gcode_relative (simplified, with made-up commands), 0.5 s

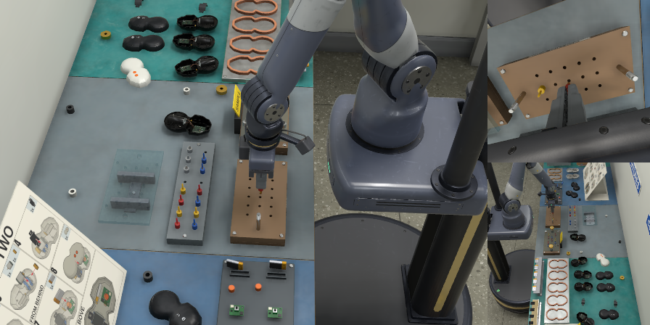R 316 137 876, 0 0 -100, 2 100 0, 2. Base. Camera 313 1020 1902, 3 -67 -74, -100 -5 0

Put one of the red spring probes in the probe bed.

G91 G1 X-0.4 Y-0.2 Z-6.4 A0.0 B0.0 C0.0 S0.0
